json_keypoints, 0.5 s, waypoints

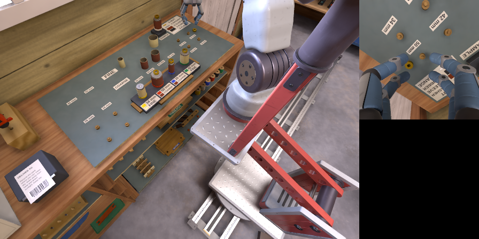R 778 -288 919, 0 0 -100, 73 69 0, 35, tips 18 -25 147, 18 26 147, -18 25 146, -18 -25 146. Base. Camera 237 460 1444, 31 -38 -87, -77 -64 1
{"arm": {"points": [777.9, -288.2, 1038.9, 758.2, -306.6, 918.8, 798.2, -268.8, 919.0], "thumb": [18.5, -25.4, 146.6], "index": [18.4, 25.7, 146.6], "middle": [-18.4, 25.3, 146.4], "ring": [-18.4, -25.3, 146.4]}, "base": [0.0, 0.0, 0.000]}

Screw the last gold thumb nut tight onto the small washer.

{"arm": {"points": [791.0, -346.7, 1020.0, 769.7, -363.6, 900.0, 812.6, -329.6, 900.0], "thumb": [18.5, -25.2, 146.5], "index": [18.4, 26.2, 146.6], "middle": [-18.4, 24.1, 146.2], "ring": [-18.4, -24.1, 146.2]}, "base": [-0.1, 0.2, 0.001]}
